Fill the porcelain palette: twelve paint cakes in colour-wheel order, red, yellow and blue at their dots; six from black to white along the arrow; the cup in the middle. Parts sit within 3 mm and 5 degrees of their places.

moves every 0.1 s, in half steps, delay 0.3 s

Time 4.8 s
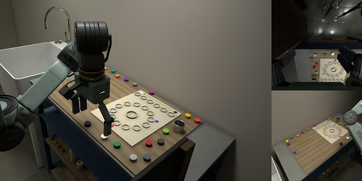C531 R482599368500600500429500570120e451581441

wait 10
R513514514500500500460
R530530529498500500460
R545544544498500500460
R553554553500500500460
R558560558500500500460
R558560558500500500460
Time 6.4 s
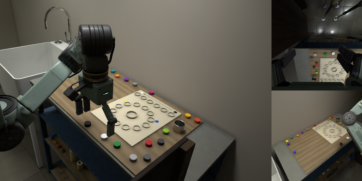C531 R485602371500600500429500570117e451584443

R558558558502500500460
R560560560502500500460e489526527
R558560558500500498468e480510524
R558560560e486520523
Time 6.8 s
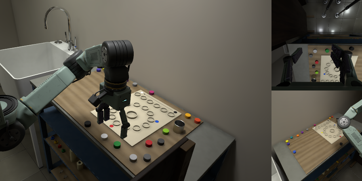C531 R497615383499600499429500570084e453595450

R560560560
R560562560
R558560558e500520510
R558560558e497506505
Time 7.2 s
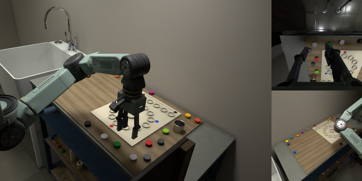C531 R510628396500600500429500570047e450600456

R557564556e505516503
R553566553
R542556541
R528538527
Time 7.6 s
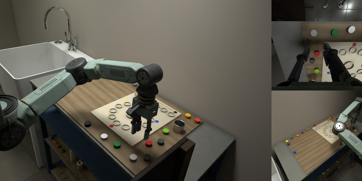C531 R523641409499600499429500570042e451605458

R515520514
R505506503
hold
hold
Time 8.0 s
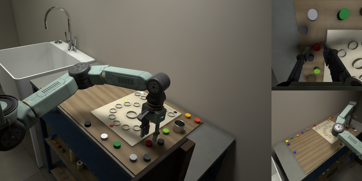C531 R532653418499600499429500570042e453611459

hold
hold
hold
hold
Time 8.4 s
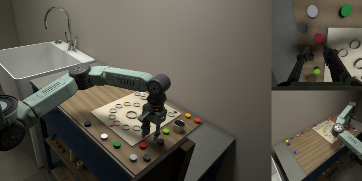C531 R532654419500600500429500570042e453612459

hold
R486496490
R472494483
R468498480
R472504483
R486504488
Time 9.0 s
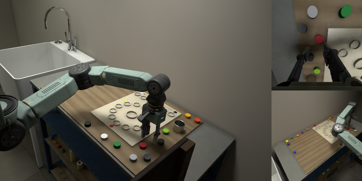C531 R531654418500600500429500570042e453612459

hold
R500500500
hold
R500502500
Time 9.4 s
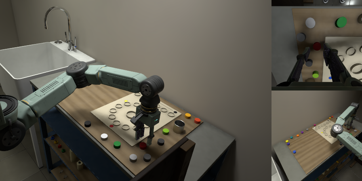C531 R526654414500600500429500570042e450611461

R500516502
R500530502
R500532502
R498524500500500500480
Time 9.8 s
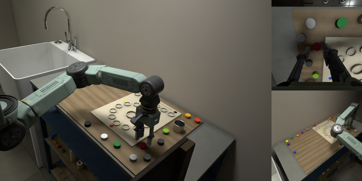C531 R526654414500600500429500570042e450611461

R498514500
R500508502
hold
hold
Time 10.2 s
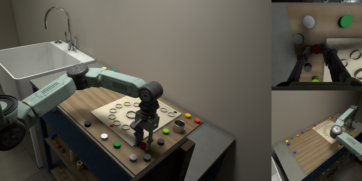C531 R526660415500600500429500570038e450614462

R498480502
R494458509500500500491
R475446527
R456448547
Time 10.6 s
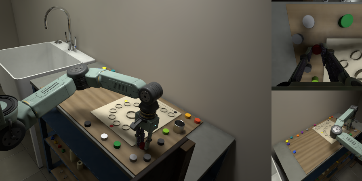C531 R526661415500600500429500570028e450615462

R442464562
R437482567
R434494569
R434500571e412480529
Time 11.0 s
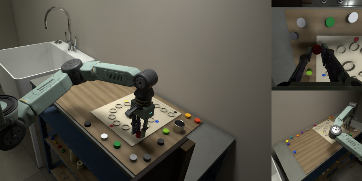C531 R519650422501600500429501570028e444610465

R434506571e409478523
R437510567
R451514554
R466514537
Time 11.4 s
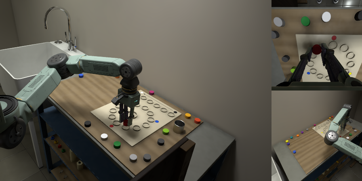C531 R504649438500600500429500570028e426609473

R483508517
hold
hold
hold
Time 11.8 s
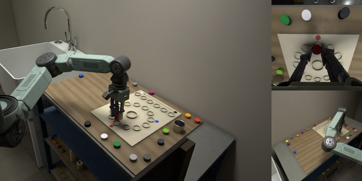C531 R495652448500600499429500570028e411610476

R500516500
R500530502
R500530502
R500524500
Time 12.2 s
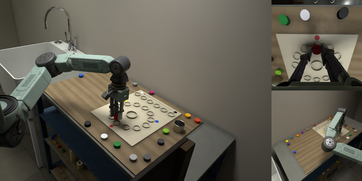C531 R495652448500600500429500570028e411610477

R500516498
R500510500
R500506500
R500502500
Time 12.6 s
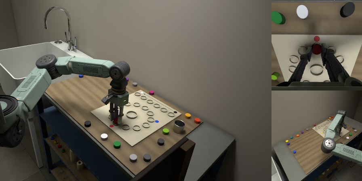C531 R494658448500600500429500570028e410613478

hold
hold
R500502500500500500510
hold
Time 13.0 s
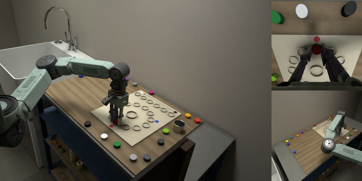C531 R494659448500600500429500570028e410614478

hold
hold
hold
hold
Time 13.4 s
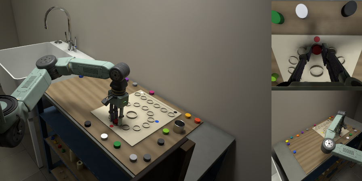C531 R494659448500600500429500570036e410614478

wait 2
R500474500
R506448499
R537444491
R572454480500500500504
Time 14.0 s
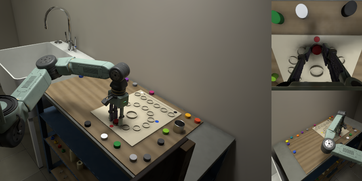C531 R494659448500600500429500570038e410614478

R595476474
R603494473
R605500472
R609502471
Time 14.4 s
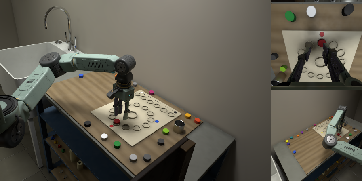C531 R502648446500600499429500570038e419608474

R609502471
R611502471
R607502474
R603502474
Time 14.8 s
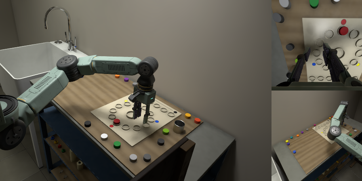C531 R525647440499600499429500570042e441607465

R585502478
R560502485
R531502494
R512502500
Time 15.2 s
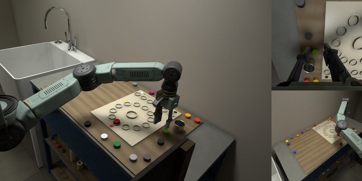C531 R548647434499600499429500570042e462608449

hold
hold
B501500500
B508499500
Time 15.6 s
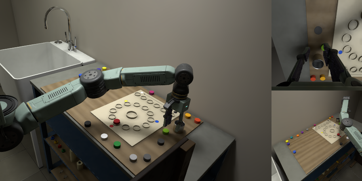C531 R556647432500600499429500570042e469609440

B521498500
B535496500
B547495500
B556494500
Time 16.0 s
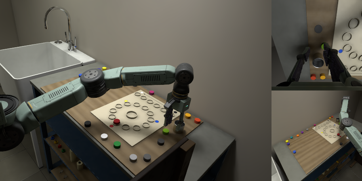C531 R558647433500600500429500570042e470609441

B559493500
B558493500
B551495500
B542496500
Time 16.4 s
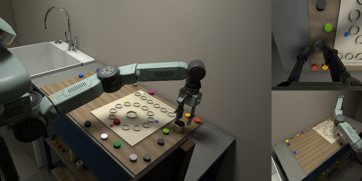C531 R575647447500600500429500570042e485609453

B530497500
B515498500
hold
R496496499502500500500
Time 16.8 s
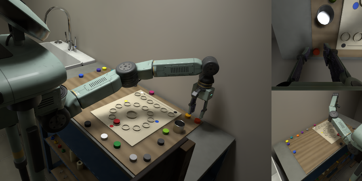C531 R591648461500600499429500570042e502609467

R498498498
hold
hold
hold
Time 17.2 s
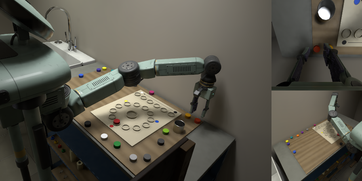C531 R592647462500600500429500570042e505609470

R515504515
R530510527
R522522520
R507534507
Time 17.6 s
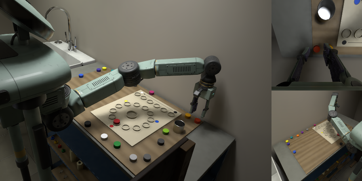C531 R593647462500600500429500570042e505609470

R500542502
R498542500
R500534500
R500526500500500500480
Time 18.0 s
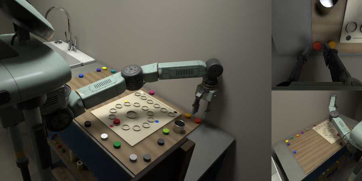C531 R597653466500600500429500570042e509612466

R500516500
R500510500
R500504500
hold
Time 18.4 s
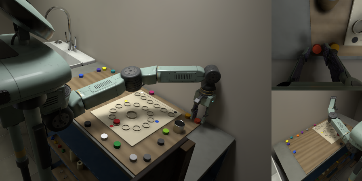C531 R597660466500600500429500570039e508615469

hold
R496478501
R486454501500500500490
R457442498500496500500
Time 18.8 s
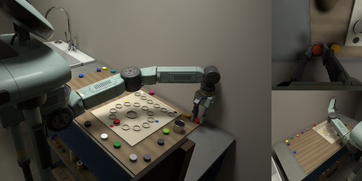C531 R597661466500600500429500570029e508616470

R426446496500494500500
R406464495498492500500
R397482495498490502500
R393494494498490502500
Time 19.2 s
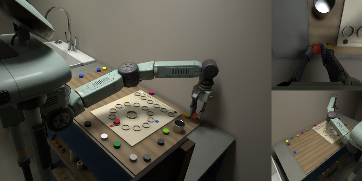C531 R590652465500600501427500569028e504612473

R393498494498492502500
R393500494498490502500
R393500494498490502500
R393500494498490502500
